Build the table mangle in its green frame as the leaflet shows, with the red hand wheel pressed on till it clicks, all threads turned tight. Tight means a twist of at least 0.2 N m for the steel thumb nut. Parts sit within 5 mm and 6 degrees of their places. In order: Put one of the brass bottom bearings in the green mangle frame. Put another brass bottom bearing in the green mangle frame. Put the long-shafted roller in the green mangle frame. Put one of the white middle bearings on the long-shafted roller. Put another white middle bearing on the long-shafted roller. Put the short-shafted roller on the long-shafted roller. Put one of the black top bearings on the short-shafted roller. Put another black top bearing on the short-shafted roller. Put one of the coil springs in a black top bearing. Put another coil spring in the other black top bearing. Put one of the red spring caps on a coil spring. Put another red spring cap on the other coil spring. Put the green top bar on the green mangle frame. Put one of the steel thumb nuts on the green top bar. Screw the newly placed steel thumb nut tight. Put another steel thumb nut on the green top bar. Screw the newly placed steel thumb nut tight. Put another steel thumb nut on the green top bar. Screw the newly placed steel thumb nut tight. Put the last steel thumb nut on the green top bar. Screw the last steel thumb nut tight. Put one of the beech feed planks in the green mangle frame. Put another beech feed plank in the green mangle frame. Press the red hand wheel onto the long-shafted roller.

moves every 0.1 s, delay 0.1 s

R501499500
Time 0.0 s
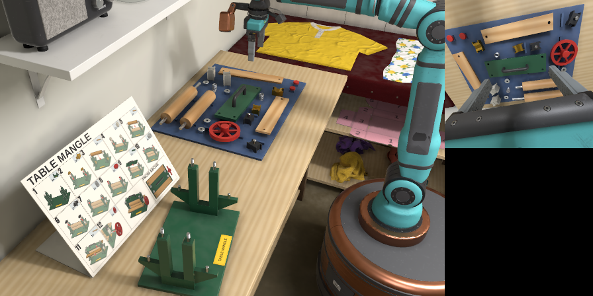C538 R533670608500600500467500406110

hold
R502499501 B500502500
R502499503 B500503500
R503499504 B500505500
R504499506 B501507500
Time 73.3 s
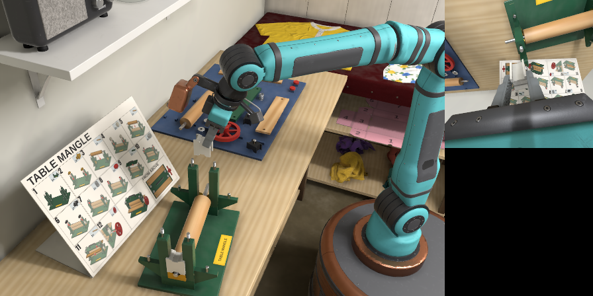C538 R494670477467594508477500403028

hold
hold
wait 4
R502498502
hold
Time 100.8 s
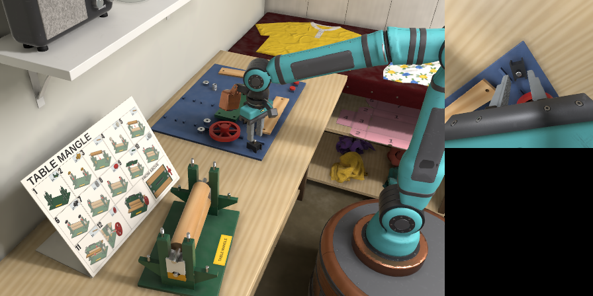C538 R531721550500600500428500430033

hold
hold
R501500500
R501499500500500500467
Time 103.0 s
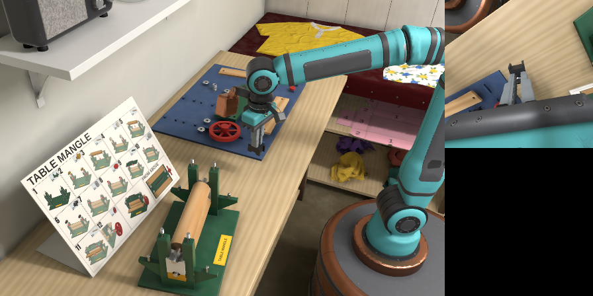C538 R529700514500600501438500422009

R485478439499492500500
R483478440499492500500
R481479440499492500500
R479479441499492500500
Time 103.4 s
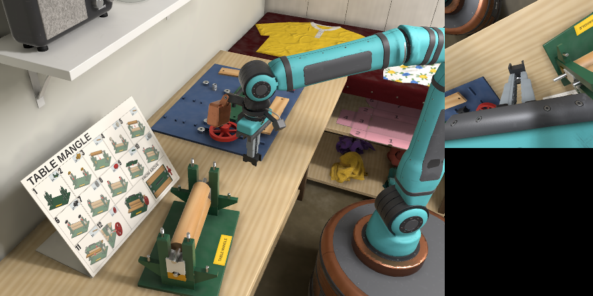C538 R524692493500600501445500416009

R477480441499491500500
R475480442499492500500
R474481442499492500500
R473481443499492500500
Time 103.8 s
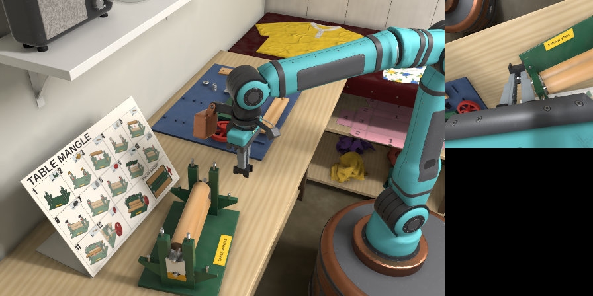C538 R515684469500600500455500410009

R471482444499492500500
R470483445500492500500
R468484446500493500500
R467485446500493500500
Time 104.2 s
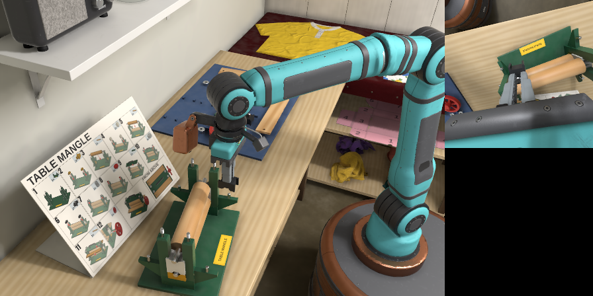C538 R505679451500600500463500407009

R465485447499493500500
R463487448499493500500
R462489450499494500500
R462492453499495500500
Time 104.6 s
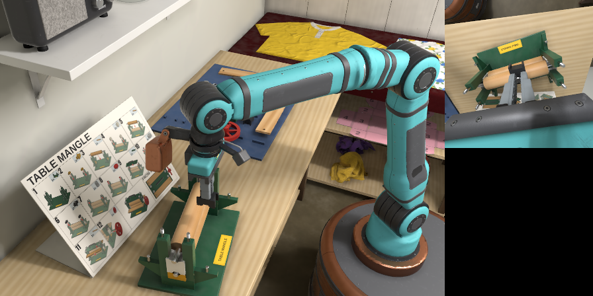C538 R491674430500600500473500404009

R464496458499496501500
R472501469500497501500
R482505480500498501500
R492504491
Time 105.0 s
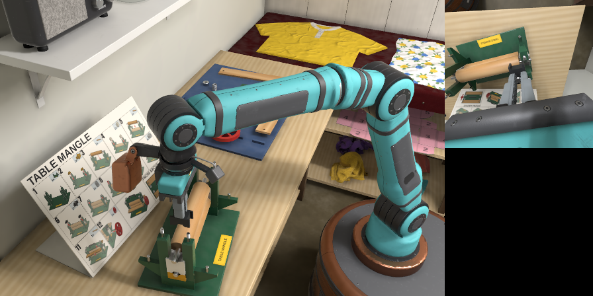C538 R480673416500600500477500403009

R497502497499499500500
hold
hold
R501498501
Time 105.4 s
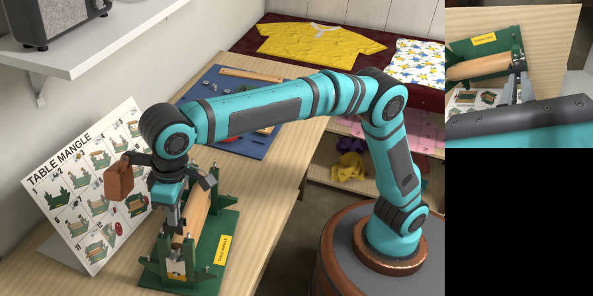C538 R477675414500600500479500402009

hold
hold
R502498501
R502497502
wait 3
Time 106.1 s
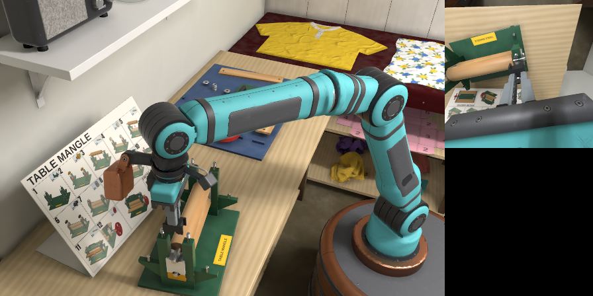C538 R477674414500600500479500402009

R501507500500500500506
R502515500500501500500
R502521500
R502519500
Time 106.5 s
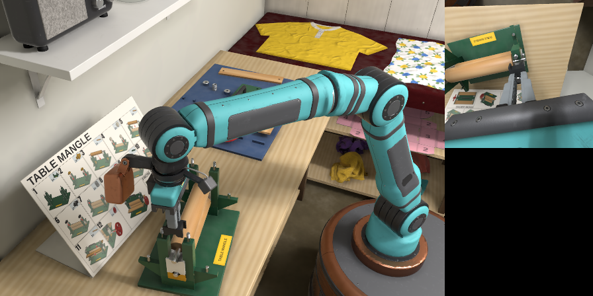C538 R477678414500600500478500402010

R501516500500500500506
R501515500
R501518501
R501522501
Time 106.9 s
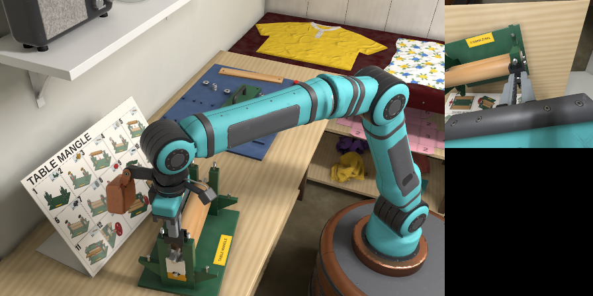C538 R477685414501600500478500402010

R501525501
R501524500
R501520500
R502514501
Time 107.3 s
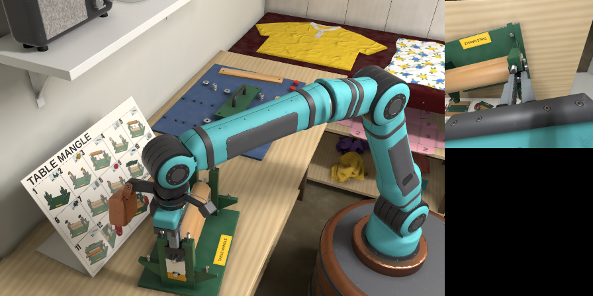C538 R477694414501600500478500402010

R502507501
hold
hold
hold
R501498500500500500514
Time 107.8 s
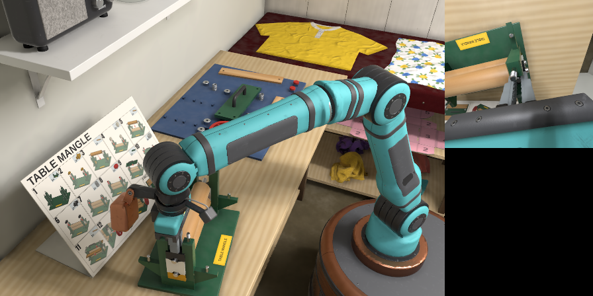C538 R477697414501600500478500402010

hold
hold
R501499501
R501493501
R501484501
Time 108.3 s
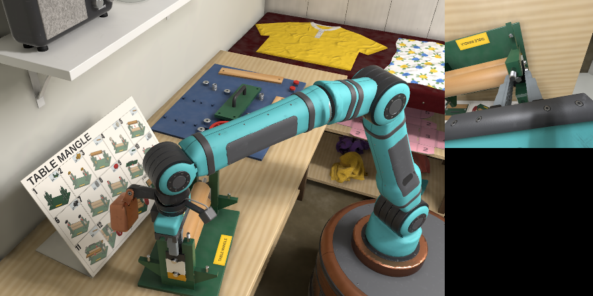C538 R477697414501600500478500402024

R501471501
R501462501
R502461503
R503467506500501500500
